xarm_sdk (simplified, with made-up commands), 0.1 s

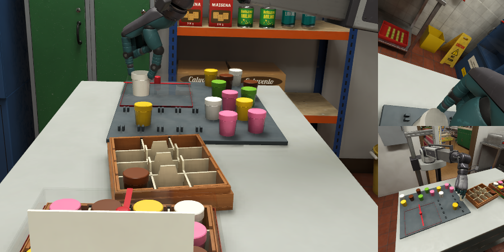R 801 51 1023, 1 0 -100, 86 -52 1, 15, tips 15 20 121, 15 69 123, 7 33 70, -8 29 65, -17 31 57. Base. Camera 753 1011 1240, -6 -94 -33, -100 5 3
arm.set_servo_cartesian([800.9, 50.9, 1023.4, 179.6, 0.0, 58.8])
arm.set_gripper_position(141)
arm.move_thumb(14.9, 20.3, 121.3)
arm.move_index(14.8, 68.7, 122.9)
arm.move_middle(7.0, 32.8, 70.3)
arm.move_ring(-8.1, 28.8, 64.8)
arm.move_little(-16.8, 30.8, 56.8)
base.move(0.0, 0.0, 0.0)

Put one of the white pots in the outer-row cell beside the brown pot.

arm.set_servo_cartesian([800.7, 113.7, 1023.2, 180.1, 0.0, 57.3])
arm.set_gripper_position(5)
arm.move_thumb(16.9, 40.7, 115.4)
arm.move_index(18.0, 46.8, 117.8)
arm.move_middle(6.9, 32.9, 70.2)
arm.move_ring(-8.6, 29.2, 63.5)
arm.move_little(-16.2, 30.8, 58.1)
